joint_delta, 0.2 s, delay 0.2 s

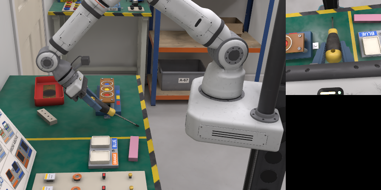R joints -21 48 90 4 84 4, 472 176 90, -65 -17 -74, -26 97 1, 32. Torso joints 500. Base. Camera 135 1241 691, 15 -88 -45, -98 -19 4

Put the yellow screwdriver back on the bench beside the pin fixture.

R502566449496474498469 B500500500
